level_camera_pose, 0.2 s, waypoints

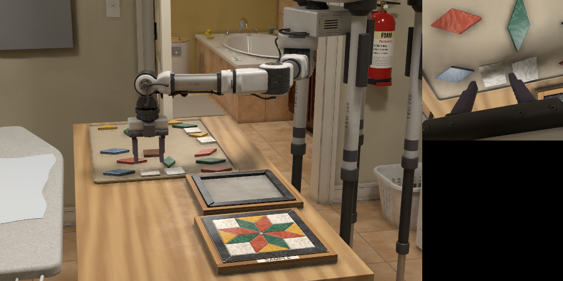R -181 602 1781, 0 100 -1, 98 0 20, 62. Base. Camera 655, 0 29 96, 100 0 0
R455650695500600499598500520062 B500500500

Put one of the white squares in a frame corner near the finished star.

R455652695500600500598500519062
